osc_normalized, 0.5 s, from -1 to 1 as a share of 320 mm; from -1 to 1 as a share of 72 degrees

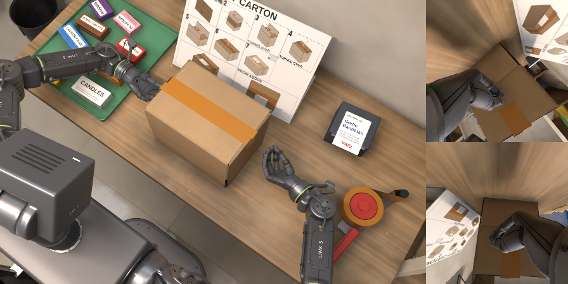R 521 -192 125, 56 75 35, -28 57 -77, 0, tips 12 36 103, 19 42 105, 3 41 105, -10 42 102, -23 43 92. L 491 169 129, 2 -85 53, 4 53 85, 0, tips 12 -35 104, 17 -42 105, 3 -41 105, -10 -42 102, -23 -44 92. Base. Camera 108 -283 1182, 30 21 -93, 58 -82 0

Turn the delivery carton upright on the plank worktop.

[-0.080, 0.046, 0.003, 0.030, -0.365, 0.220, 1.00, 0.000, 0.000, 0.000, 0.000, 0.000, 0.000, 0.000, 0.000, 0.000, 0.000, 0.000, 0.000, 0.000, 0.000, 0.000, 0.000, 0.002, 0.001, 0.000, 0.000, 0.000, 1.00, 0.000, 0.000, 0.000, 0.000, 0.000, 0.000, 0.000, 0.000, 0.000, 0.000, 0.000, 0.000, 0.000, 0.000, 0.000, 0.000, 0.000, 0.000]
